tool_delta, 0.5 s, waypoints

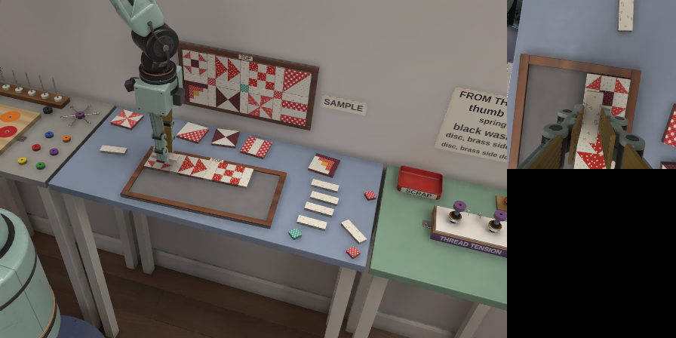R -214 890 1064, -2 100 2, 25 -1 97, 24. Base. Camera 972, 2 67 74, 100 -3 0

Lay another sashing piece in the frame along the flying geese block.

R424469512501497500494 B500500500
